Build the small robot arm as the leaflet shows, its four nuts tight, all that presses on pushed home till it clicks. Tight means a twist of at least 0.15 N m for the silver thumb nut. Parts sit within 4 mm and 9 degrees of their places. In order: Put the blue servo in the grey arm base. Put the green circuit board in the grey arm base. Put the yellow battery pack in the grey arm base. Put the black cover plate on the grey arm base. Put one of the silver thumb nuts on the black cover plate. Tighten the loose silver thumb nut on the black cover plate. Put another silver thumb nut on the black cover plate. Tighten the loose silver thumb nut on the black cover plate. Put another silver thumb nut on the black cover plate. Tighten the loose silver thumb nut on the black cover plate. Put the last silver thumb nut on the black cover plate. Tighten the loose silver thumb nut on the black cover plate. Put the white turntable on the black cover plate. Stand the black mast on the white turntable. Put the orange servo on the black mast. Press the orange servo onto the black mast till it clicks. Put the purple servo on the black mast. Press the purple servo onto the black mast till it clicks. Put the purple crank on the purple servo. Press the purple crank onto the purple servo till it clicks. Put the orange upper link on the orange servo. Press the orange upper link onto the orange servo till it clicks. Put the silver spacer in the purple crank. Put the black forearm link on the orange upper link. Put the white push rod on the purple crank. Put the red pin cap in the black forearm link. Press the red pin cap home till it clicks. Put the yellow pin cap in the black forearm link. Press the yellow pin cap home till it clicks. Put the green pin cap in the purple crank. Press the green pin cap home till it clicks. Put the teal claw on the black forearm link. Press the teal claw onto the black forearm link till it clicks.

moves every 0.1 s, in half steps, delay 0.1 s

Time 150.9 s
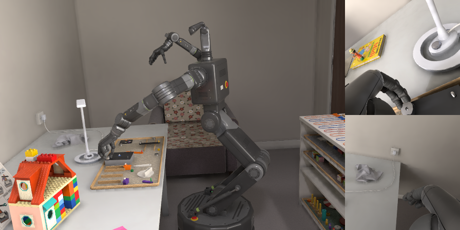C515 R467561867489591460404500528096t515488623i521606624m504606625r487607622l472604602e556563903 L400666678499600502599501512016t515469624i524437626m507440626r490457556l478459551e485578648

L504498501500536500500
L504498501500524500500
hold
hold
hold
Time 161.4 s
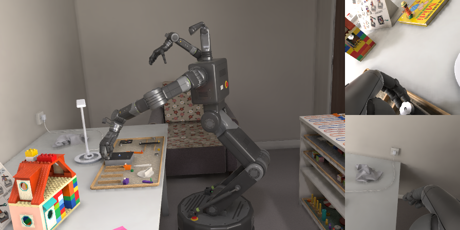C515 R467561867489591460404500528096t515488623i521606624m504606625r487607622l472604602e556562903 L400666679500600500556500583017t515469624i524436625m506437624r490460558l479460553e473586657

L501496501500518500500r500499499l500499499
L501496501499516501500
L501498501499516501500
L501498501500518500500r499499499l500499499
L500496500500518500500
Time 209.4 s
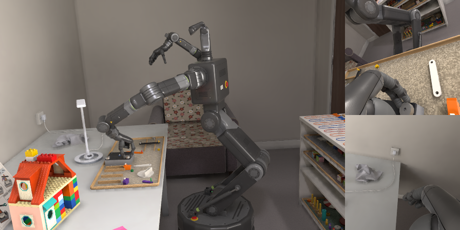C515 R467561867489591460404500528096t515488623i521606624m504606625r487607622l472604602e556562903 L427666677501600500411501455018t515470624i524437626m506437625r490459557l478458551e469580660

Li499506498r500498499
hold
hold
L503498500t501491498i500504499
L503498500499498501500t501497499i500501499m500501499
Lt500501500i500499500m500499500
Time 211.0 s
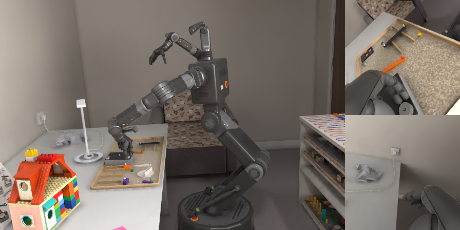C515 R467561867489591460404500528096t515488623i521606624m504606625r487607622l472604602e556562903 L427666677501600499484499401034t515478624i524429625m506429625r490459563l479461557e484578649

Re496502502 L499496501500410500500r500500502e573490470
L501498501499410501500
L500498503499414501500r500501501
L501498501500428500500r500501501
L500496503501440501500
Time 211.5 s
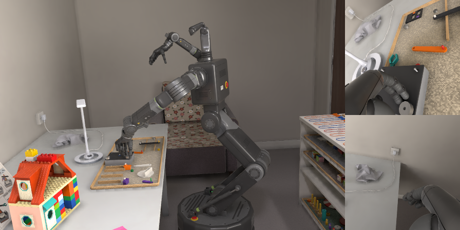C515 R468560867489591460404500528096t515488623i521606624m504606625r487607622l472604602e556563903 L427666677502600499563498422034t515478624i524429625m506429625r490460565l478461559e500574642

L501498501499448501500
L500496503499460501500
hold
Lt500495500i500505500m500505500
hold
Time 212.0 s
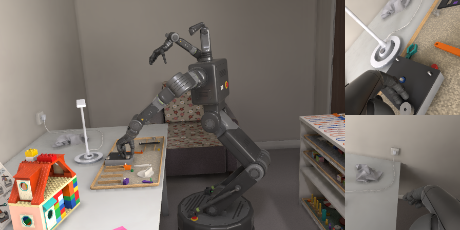C515 R468560867489591460404500528096t515488623i521606624m504606625r487607622l472604602e556563903 L427665677501600500585499447034t515478624i524429625m506429625r490460566l478461559e503569641

Lt500495500i500505500m500505500
L501500501500502500500t500496500i500505500m500505500
L500500500500512500500t500496500i500505500m500505500
L500500500500530500500t500496500i500505500m500505500
L500498500501546499500t499500500i500501500m500501500
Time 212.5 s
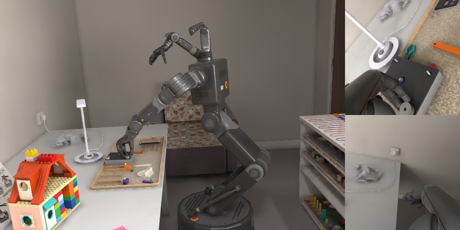C515 R468560867489591460404500528096t515488623i521606624m504606625r487607622l472604602e556563903 L427666677501600500582499442020t515471625i524436626m506436626r490460566l478461559e503569641

L501498501501556499500t500495499i499503499m500502499r500500499
L501498501500570500500t500490497i499505498m500504498r500500497l501500498
L501498501500582500500t501487496i499507497m500506497
L500498503500588500500i499507498r500500497l501500497
L500498503501588501500t501490497r500500497
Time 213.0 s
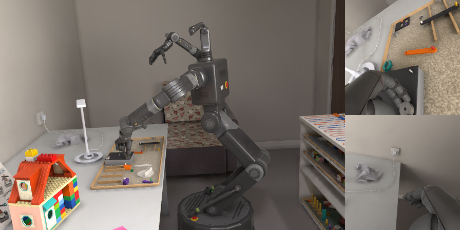C515 R467560867489591460404500528096t515488623i521606624m504606625r487607622l472604602e556563903 L427666677502600499536499407017t515469624i524437625m506437625r490460563l479461557e497575643

L501498501501590501500r500500497l501500498
L503498503500590500500t501489497r500500497l500500498
L503498503499590499500e430510538
L501498501499588499500r500499497l500500498
L501496501500588500500
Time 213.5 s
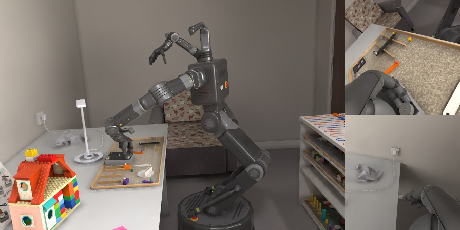C515 R467560867489591460404500528096t515488623i521606624m504606625r487607622l472604602e556563903 L427666677500600500459500409017t515470624i524437625m506437625r490460559l479461554e481579651

L504498501500588500500l500499498
L503498500500588500500
L503496500499580499500r499499499e461500532
L503496500499550499500
Lr500499499l500499499
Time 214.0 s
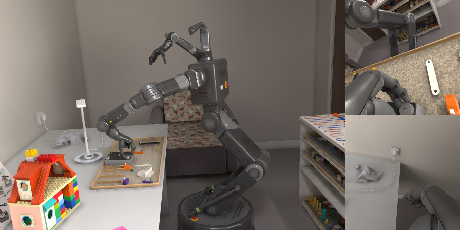C515 R467561867489591460404500528096t515488623i521606624m504606625r487607622l472604602e556563903 L427666677500600500408500460017t515470624i524437625m507437625r490459557l478460552e468581660

hold
hold
L503498500500500503500t501492498i499504499m500503499r500499500
L503498500500498503500t500498500i500501500m500501500r499500500
Lt500501500i500499500m500499500r500501500
L503496497500492500500t500501500i500499500m500499500r500501500
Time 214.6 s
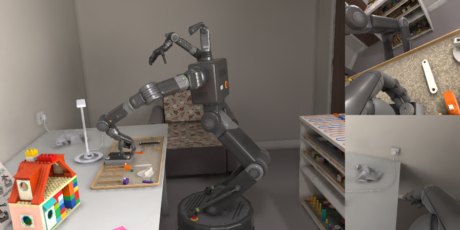C515 R467561867489591460404500528096t515488623i521606624m504606625r487607622l472604602e556563903 L427666677499600500407499463018t515470624i524437625m507437625r490458556l478459551e468580661

L501498499500464500500t500501500i500498500m500498500
L503498500500432500500t500502500i500497500m500497500
L503498500500414500500t500506500i500493500m500494500r500500502l500501501
L501496501499412501500m500494500r500501505l500501504
L501496501499412501500l500501503
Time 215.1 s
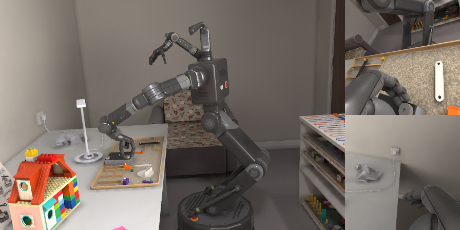C515 R467561867489591460404500528096t515488623i521606624m504606625r487607622l472604602e556563903 L428666677500600499429499430026t515474625i524433625m507433625r490459557l478459551e473580656

L500496503501412501500l501501505
L501498501501410501500r500500502l501501504
L501498501500412503500r500500502l501501504
L501496501500412503500r500500502l500500502
L501496501500412503500r500500502l500500502e569484471
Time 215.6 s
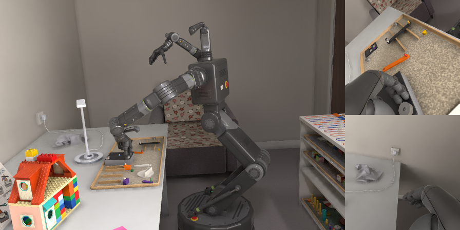C515 R467560867489591460404500528096t515488623i521606624m504606625r487607622l472604602e556563903 L428666677500600498499498400034t515478624i524429626m507429625r490460563l479461558e488577647

L501498501500412500500r500500502l500500501
L500498503500414500500r500500502
L500496503499428501500e542484488
L500496503499442501500
L499498501501450501500
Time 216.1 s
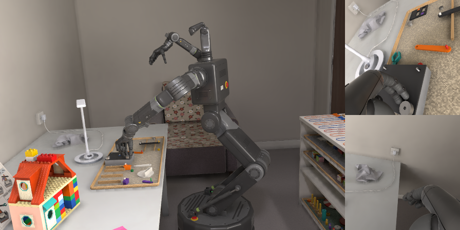C515 R468560867489591460404500528096t515488623i521606624m504606625r487607622l472604602e556563903 L428666676502600498567497426034t515478624i524429626m507429625r490460565l479461560e502573641

L501500501501458501500
Le494478503
Lt500495500i500505500m500504500
L500498503m500505500
Lt500495500i500506500m500505500
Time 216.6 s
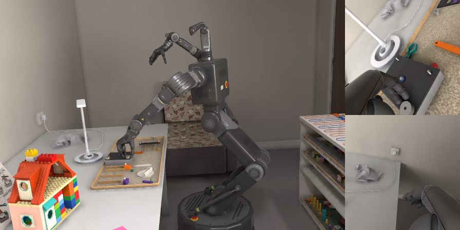C515 R468561867489591460404500528096t515488623i521606624m504606625r487607622l472604602e556563903 L428666677501600499585499447032t515477624i524430626m507429625r490460566l479461560e502568641

Lt500495500i500506500m500505500
L500498500499508499500t500495500i500506500m500505500
L500500500499524499500t500496500i499501500m500505500
L501500499500540500500t500499499i499503499m500501499
L500500500500548500500t500494498i499506498m500503498r500500499l500500499
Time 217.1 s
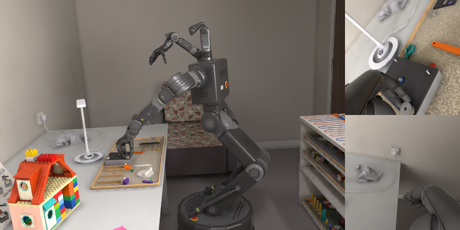C515 R468560867489591460404500528096t515488623i521606624m504606625r487607622l472604602e556563903 L427665677501600498581498441019t515470625i524436626m507436626r490460566l479461560e502569641

L501500501501560499500t500490497i499509498m500505498r500500497l501500497
L501498501501574499500t501488496i499509497
L501498501500584500500t501490497r500500497l501499497
L501498501500590500500t501491498i499507498r500500497l501500497
L501498501500590500500t501493498m499504498l500500498
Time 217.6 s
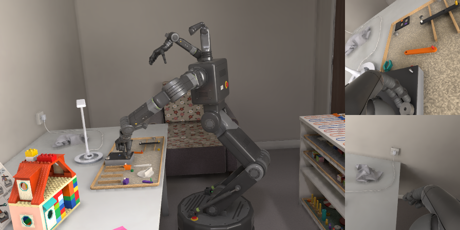C515 R467560867489591460404500528096t515488623i521606624m504606625r487607622l472604602e556563903 L427666677500600499536499407017t515469624i524437625m507437625r490460562l479461556e496575643

L503498500500588500500r500500497l500500498
L503498500500590500500i499506498l500500498
L503498500499590499500t502492498m500503499r500499497l500499498e433510538
L503498500499588499500
L501496501499588499500
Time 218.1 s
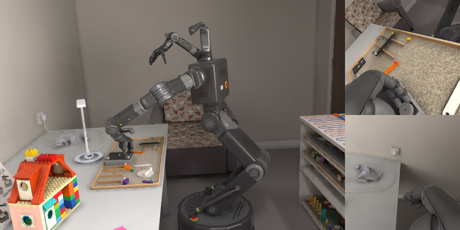C515 R467560867489591460404500528096t515488623i521606624m504606625r487607622l472604602e556563903 L427666677499600499459499409017t514470624i524438625m506437625r491460558l479460553e479579651

L503498500500588500500r499499499l500499499
L503496500500588500500
L503496500499566499500
L503496500499532499500r500498499l500499499
hold
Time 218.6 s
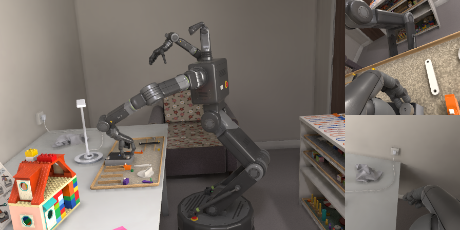C515 R467561867489591460404500528096t515488623i521606624m504606625r487607622l472604602e556563903 L427666677499600500408499460018t515470624i524438625m506437625r490459557l478459552e469581660

L503498500500500500500t501490498
Lt501488497i498506498m500504498
Lt502487496i498507498
Lt501491498i499505499m500503499
Lt501498500i500501500m500501500
Lt500501500i501499500m500499500
L503496500500496500500t500501500i500498500m500498500
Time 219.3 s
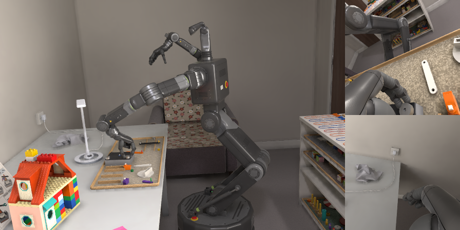C515 R467561867489591460404500528096t515488623i521606624m504606625r487607622l472604602e556562903 L427666677500600500407500464019t514471624i524437625m506437625r490457556l478458551e468581660

L501498499500488500500t500502500i500498500m500498500
L500498500500460500500t501502500i500497500m500497500e508494491
L501498501500430500500t501506500i500493500m500494500r500501502l500501501
L501496501500414500500t501505500r500502504l500502504
L503498500501412501500m501496500r500501503l501503504
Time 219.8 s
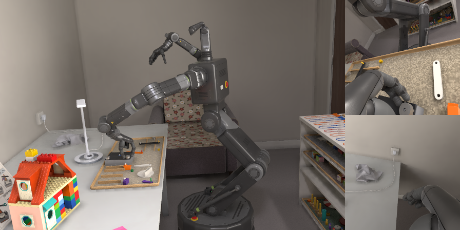C515 R467561867489591460404500528096t515488623i521606624m504606625r487607622l472604602e556562903 L427666677500600499424500434030t515476624i524431625m506431625r490458557l478459551e470580658

L501498501501412501500r500501506l501501505
L501496501501410501500
L501496501501410501500r500500504l500500503
L503496500501410501500r500500502
L501498501501412501500r500500502l500500502
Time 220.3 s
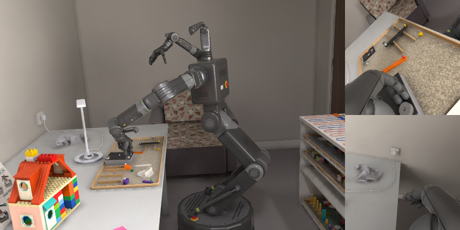C515 R467560867489591460404500528096t515488623i521606624m504606625r487607622l472604602e556562903 L428666677500600500493500400034t515478624i524429625m507429625r490459564l478461558e485578648

L501496501501412501500e569484471
L501498501501412501500r500501501l501500501
L501498501501416501500
L501496501500430500500
L500496503500444500500e525482494
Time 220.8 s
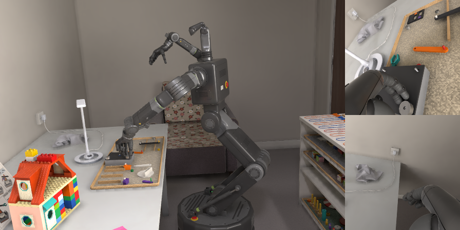C515 R468560867489591460404500528096t515488623i521606624m504606625r487607622l472604602e556563903 L428666676500600501564501423034t515478624i524429625m507429625r490460566l479461560e501573642

L499498501499452501500
L499498501500460503500
L500498503
Lt500496500i500504500m500503500
Lt500495500i500505500m500504500
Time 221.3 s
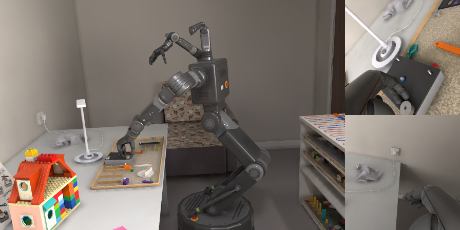C515 R468560867489591460404500528096t515488623i521606624m504606625r487607622l472604602e556563903 L428666677499600500585501447034t515478624i524429625m507429625r490460566l479461560e503568641

Lt500495500i500505500m500504500
Lt500496500i500506500m500504500
L501498501500506497500t500496500i500506500m500504500
L501500501499522499500t500496500i499501500m500504500
L501500501500538500500t500496500m500504500
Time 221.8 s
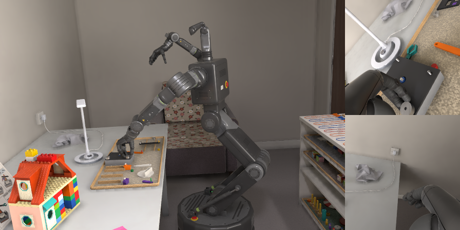C515 R468560867489591460404500528096t515488623i521606624m504606625r487607622l472604602e556563903 L427665677499600500584501446021t515471624i525435626m506435625r490460566l479461560e503568641

L500498500500546500500t500500499i499504499m499500500
L501498501500558500500t500496498i499508498m500502499r500500499l500500499
L501498501500574500500t500492497i499509498m500504498r500500497l500500497
L501498501500586500500t500491498
L501498501500590500500t501491498r500500497l501500497
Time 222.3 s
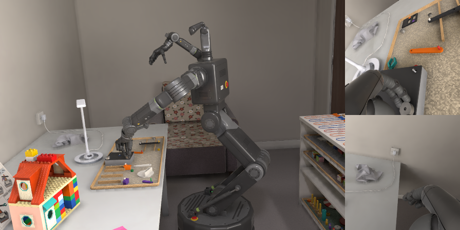C515 R467560867489591460404500528096t515488623i521606624m504606625r487607622l472604602e556563903 L427666677500600501545501411018t515469624i524436626m506436625r490460564l479461558e500574642

L501498501500590500500m500504498r500500497
L501498501499590499500r500500497l501499498
L501498501497588500500t501490498i499508498r500500497l500500498
L501498501497588500500m500504499r500500497l500500498
L503498500500588500500r500499497l500500498
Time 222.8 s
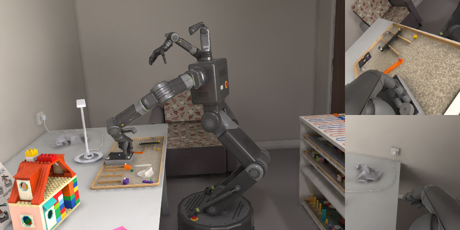C515 R467561867489591460404500528096t515488623i521606624m504606625r487607622l472604602e556563903 L427666677499600500469500405017t515469624i524437626m506437625r490460560l479460554e483578649

L503498500499590499500t502489497l500499498
L503498500499588499500m500505498e449504539
L503498500499588499500r499499499l500499499
L503498500499570499500t503488496l500499499
L503498500499536499500r500499499
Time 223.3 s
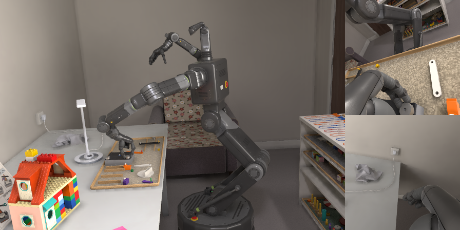C515 R467561867489591460404500528096t515488623i521606624m504606625r487607622l472604602e556563903 L427666677500600500411500455017t514469624i524438626m506437625r490459557l478459552e469580659

L503498500499510501500r500498499
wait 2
Lt501491498i499505499m500503499
Lt500497500i500502500m500501500
L503498497500496500500t500501500i500499500m500499500
L503498497500490500500t500501500i500499500m500499500
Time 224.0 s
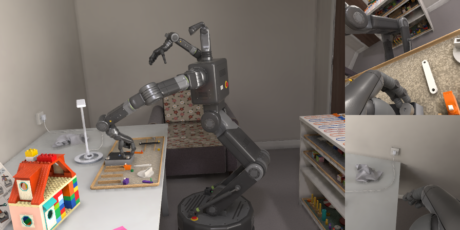C515 R467561867489591460404500528096t515488623i521606624m504606625r487607622l472604602e556563903 L427666677500600500407500464018t514470624i524437626m506437625r490457556l478458551e468580661

L501498499500462500500t501501500i500498500m500498500
L501498501500432500500t501502500i500497500m500498500
L501498501500414500500t501505500i500493500m500494500r500501501l500501501
L503498500501410501500t500506500i500492499m500494500r500501502l501502503
L501496501501410501500t500504500i500495499m500496500r500502506l501502505
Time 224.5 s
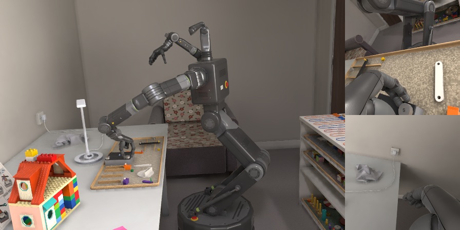C515 R467561867489591460404500528096t515488623i521606624m504606625r487607622l472604602e556563903 L428666676501600499423500436024t515473624i524435626m506434625r490457556l478458551e473580656

L501496501501410501500r500501504
L500496503501410501500
L501496501501410501500r500500502l500500502
L501496501501412501500
Re499500501 L501496501500410500500r500500502l500500502e571486471
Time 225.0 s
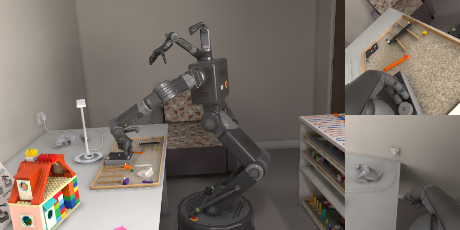C515 R467560867489591460404500528096t515488623i521606624m504606625r487607622l472604602e556563903 L428666676500600500499500400034t515478624i524428625m506429625r490459562l479461556e488577647

L500498503500412500500r500500502l500500502
L500498503500414503500r500500502
L501496501500428503500r500500502
L500496503501444501500
L499498501500452500500
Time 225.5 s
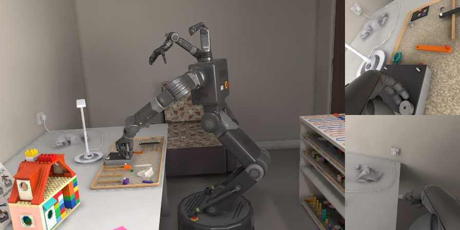C515 R468560867488591460404500528096t515488623i521606624m504606625r487607622l472604602e556563903 L428666676500600500567500426034t515478624i524428625m506429625r490459565l478461559e502572641

L499498501500458500500
L500498503500476500500
Lt500497500i500503500m500503500
L500498503t500495500i500504500m500505500
Lt500495500i500504500
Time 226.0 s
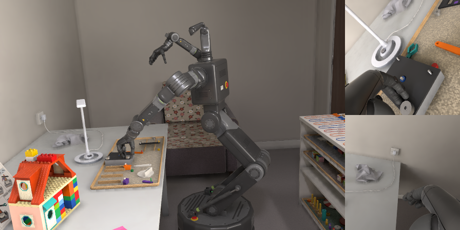C515 R467560867489591460404500528096t515488623i521606624m504606625r487607622l472604602e556563903 L428666676500600500585500447034t515478624i524428625m506429625r490459565l478461559e502567642

Lt500496500i500504500m500505500
L500498500500506500500t500496500i500504500m500505500
L500498500500522500500t500496500i500504500m500505500e514524494
L500500500500538500500t500496500i499500500m500499500
L501500501500548500500t500496500
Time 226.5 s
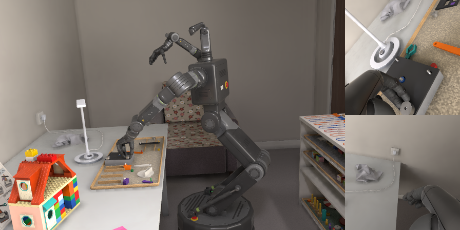C515 R467560867489591460404500528096t515488623i521606624m504606625r487607622l472604602e556563903 L428666676500600500582500442020t515470624i524434626m506436626r490459565l478461559e503569641

L501500501500558500500t500497499i499503499m500503499
L500498503500574500500t500494498i500507499m500507498r500500498l501500499
L500498503500584500500t500491497i499508498m500509497r500500497l501500497
L501498501500588500500t500493498i499506499m500507498
L501496501500590500500t501492498i499504499m500505498r500500497l501500497
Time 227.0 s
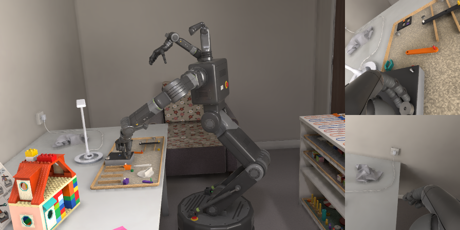C515 R467561867489591460404500528096t515488623i521606624m504606625r487607622l472604602e556562903 L427666677500600500538500408018t515469624i524435625m506437625r490459564l479461558e497576643

L501496501500590500500r500500497
L503498500499588499500l500500498
L503498500499588499500t500492498r500500497l500500498
L504496501499590499500
L504496501500590500500i500504499r500499497l500499498e442504541
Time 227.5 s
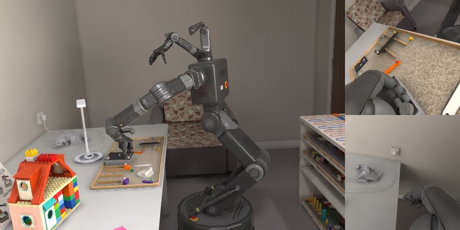C515 R467561867489591460404500528096t515488623i521606624m504606625r487607622l472604602e556562903 L427666677500600500462500408018t515469624i523435625m506436625r490459560l479461554e479579651

L503498500500588500500
L503496500497588500500t502490497
L504498498497570500500t502491497r499499499l500499499
L503496500499536499500
Lt502489497i499504499m500506498r499499499l500499499
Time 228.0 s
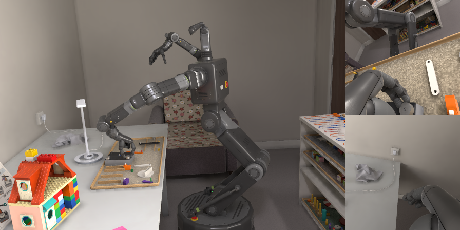C515 R467561867489591460404500528096t515488623i521606624m504606625r487607622l472604602e557562903 L427666677500600500409500459018t514469624i524436625m506437625r490458557l479460552e468580660

L504496498500500500500t502488497r500499499
Lt502487497i499505499m500507498
L503498500500500500500
Lt502487496
hold
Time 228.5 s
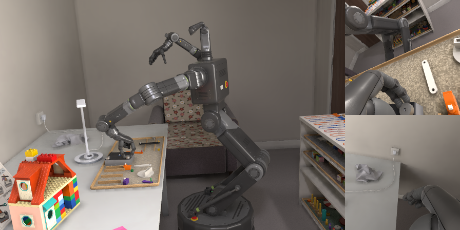C515 R467561867489591460404500528096t515488623i521606624m504606625r487607622l472604602e557562903 L427666677500600500407500464018t514470624i523437625m506437626r490457556l478459551e467580661

hold
L503496500499496501500t501489497i500503499m500505498
L504496498t501495499i500501499m500502499
L504498498500496503500t500501500i500499500m500499500
L504498498500490503500t500501500m500499500
L504498498500462500500t500501500i500498500m500498500
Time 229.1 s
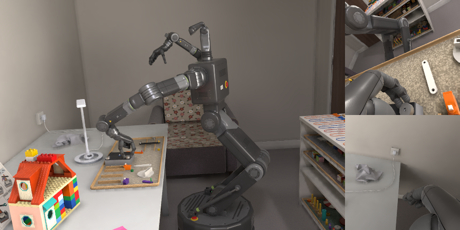C515 R467561867489591460404500528096t515488623i521606624m504606625r487607622l472604602e557562903 L427666677500600500407500463019t514471624i524436625m506437626r490457556l478459551e467580661

L503498500500430500500t500502500i500497500m500498500
L503498500500414500500t501504500i500495500m500495500
L501496501499410501500t501506500i500494500m500493500r500503503l501502503
L501496501499408501500m500493500r500502506l501502505
L500496503501410501500t500502500r500501505l500501504
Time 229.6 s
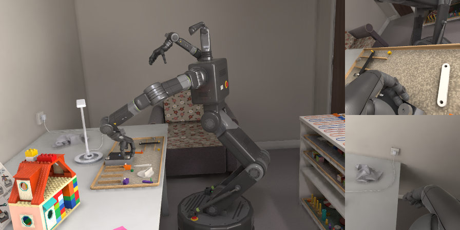C515 R467561867489591460404500528096t515488623i521606624m504606625r487607622l472604602e557562903 L428666676500600499434500425028t515475624i524432625m506432626r490457556l478459551e475580654

L500496500501410501500m500499500r500500503l500500502
L499496501501410501500m500501500r500500502l500500502
L500496503499410501500r500500502
L501498501499410501500r500500502l500500502e570484470
L501498501500410503500r500500502l500500502
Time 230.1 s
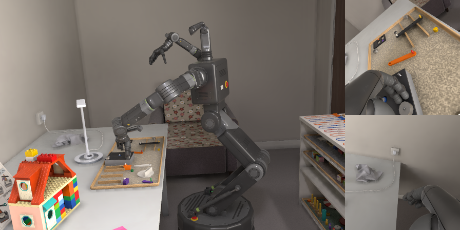C515 R467560867489591460404500528096t515488623i521606624m504606625r487607622l472604602e557562903 L428666676501600499507499400035t515478624i524428625m506428626r490460562l478461556e491576645

L501498501501414501500r500500502
L501496501500428500500r500500502l501500501
L500498503500444500500l501500501
L499498501499452501500e514482497
L499498501500458500500
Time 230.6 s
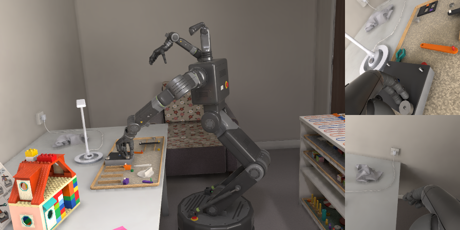C515 R468560867488591460404500528096t515488623i521606624m504606625r487607622l472604602e556563903 L428666676502600499573498432035t515478624i524428625m506428626r490460566l479461559e502571641

L499496504501476501500
Lt500496500i500503500m500504500
Lt500495500i500504500m500506500
Lt500495500i500505500m500506500
Lt500495500i500505500m500506500
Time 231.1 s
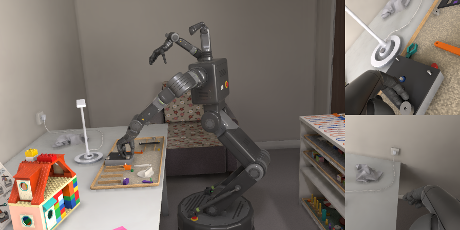C515 R468561867489591460404500528096t515488623i521606624m504606625r487607622l472604602e556562903 L428666677501600499585499447031t515476624i524430625m506430626r490460566l479461559e503569641

L500500500500504500500t500496500i500505500m500506500
L500500500499522499500t500496500i500505500m500501500
L503500500499540499500t500496500i500499500m500500499
L503500500500548500500t500497499i499502499m500504498
L501500501500558500500t500493498i499506498m500507498r500500498l500500498
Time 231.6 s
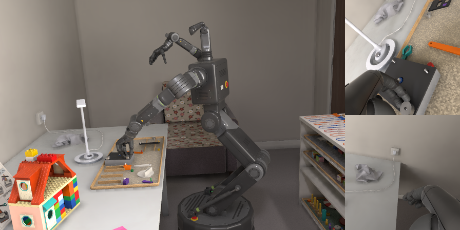C515 R468560867489591460404500528096t515488623i521606624m504606625r487607622l472604602e557562903 L428666677501600499579498439019t515470625i524435626m506436626r490460566l479461559e503571641

L500498503500572500500t500491497i499508498m500509497r500500497
L501498501501584499500t500490497i499508498r500500497l501500497
L501498501501588499500t501489496r500500497
L503498500500590500500r500500497l501500498
L504496501500590500500r500500497l500500498
